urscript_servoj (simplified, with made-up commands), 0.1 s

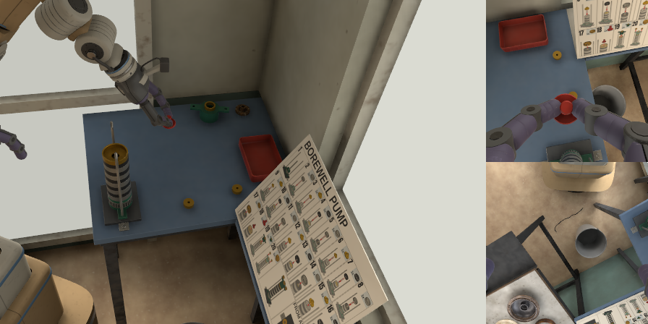R joints 169 -17 -143 65 -51 96 79, 339 -67 443, 0 0 -100, 0 100 0, 126, tips 0 -74 146, 0 74 147. L joints 149 28 -123 112 -77 11 -81, 461 305 308, 49 23 -84, 42 -91 0, 7, tips 0 11 145, 0 -12 147. Torso joints 418. Base. Camera 783 -426 1080, -13 65 -75, 94 31 11
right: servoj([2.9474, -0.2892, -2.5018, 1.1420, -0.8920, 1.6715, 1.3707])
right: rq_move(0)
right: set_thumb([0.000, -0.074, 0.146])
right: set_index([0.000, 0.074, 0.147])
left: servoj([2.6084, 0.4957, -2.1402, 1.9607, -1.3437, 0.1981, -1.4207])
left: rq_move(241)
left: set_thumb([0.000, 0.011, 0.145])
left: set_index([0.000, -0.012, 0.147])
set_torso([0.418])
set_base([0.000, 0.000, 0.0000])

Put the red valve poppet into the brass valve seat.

right: servoj([2.9463, -0.2878, -2.5013, 1.1421, -0.8925, 1.6699, 1.3703])
left: servoj([2.6070, 0.4929, -2.1407, 1.9576, -1.3441, 0.1988, -1.4212])
left: rq_move(255)
left: set_thumb([0.000, 0.003, 0.142])
left: set_index([0.000, 0.002, 0.141])
set_base([-0.001, -0.001, 0.0853])
